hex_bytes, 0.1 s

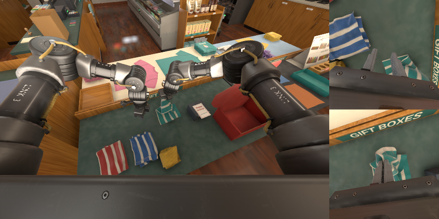R 6 563 508, -15 90 40, 94 0 34, 2. L -131 564 360, -6 100 7, 16 -6 99, 35. Base. Head 0 54. Camera 1508, 0 81 58, 100 0 0

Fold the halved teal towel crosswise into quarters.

82C7FB84F800800800FFF7E57CB8288147CC759AEB800800800800800
